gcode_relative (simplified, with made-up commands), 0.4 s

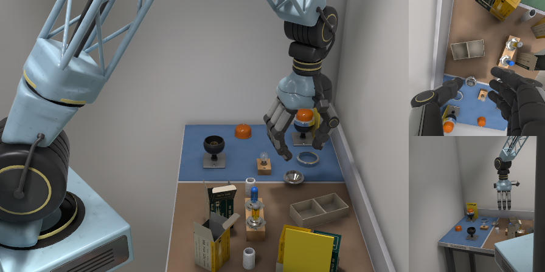R 647 -57 165, -1 0 -100, -89 46 1, 57, tips 0 -43 176, 30 38 178, 0 38 178, -30 38 178. Camera -147 -747 803, 52 68 -51, 79 -62 -2

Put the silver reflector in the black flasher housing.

G91 G1 X25.2 Y33.2 Z-40.5 A0.0 B0.1 C12.3 S55.6
M100 (thumb) 0.0 2.3 0.0
M100 (index) 0.0 1.6 0.0
M100 (middle) 0.0 1.6 0.0
M100 (ring) 0.0 1.6 0.0
